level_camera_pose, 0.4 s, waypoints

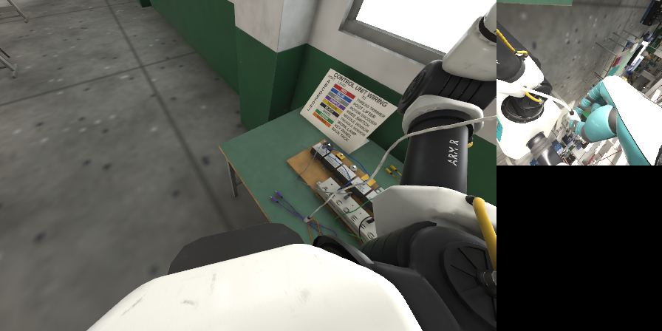R 252 21 47, -83 39 -39, 55 46 -70, 1, tips 15 36 124, 16 59 126, 7 45 62, -10 43 56, -22 42 51. Base. Head -12 57. Camera 781, 0 84 54, 100 0 0
R563505262417539461555546430001t500500500i500500500m500500500r500500500l500500500 B500500500 E500500

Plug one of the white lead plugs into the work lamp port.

R578506244438554443578541453000t501517494i503483494r500499499
